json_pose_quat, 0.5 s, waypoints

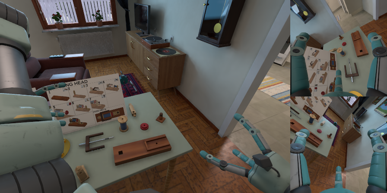R 434 15 1096, 50 82 -27, 86 -48 15, 142, tips 0 -82 147, 71 41 147, -71 41 147. L 207 534 1111, 85 -42 -33, -45 -89 -3, 142, tips 0 82 147, 71 -41 147, -71 -41 147. Base. Head 38 37. Camera 96 59 1450, 63 49 -61, 61 -79 0
{"right": {"position": [0.434, 0.015, 1.096], "rotation": [0.254, -0.662, -0.443, -0.549], "gripper": 0.142, "thumb": [0.000, -0.082, 0.147], "index": [0.071, 0.041, 0.147], "middle": [-0.071, 0.041, 0.147]}, "left": {"position": [0.207, 0.534, 1.111], "rotation": [0.122, 0.792, -0.198, 0.565], "gripper": 0.142, "thumb": [0.000, 0.082, 0.147], "index": [0.071, -0.041, 0.147], "middle": [-0.071, -0.041, 0.147]}, "base": [0.000, 0.000, 0.000], "head": [0.659, 0.645]}

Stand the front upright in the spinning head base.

{"right": {"position": [0.433, 0.013, 1.097], "rotation": [0.254, -0.661, -0.442, -0.550]}, "left": {"position": [0.205, 0.532, 1.112], "rotation": [0.121, 0.791, -0.198, 0.566]}, "base": [0.034, 0.027, -0.029]}
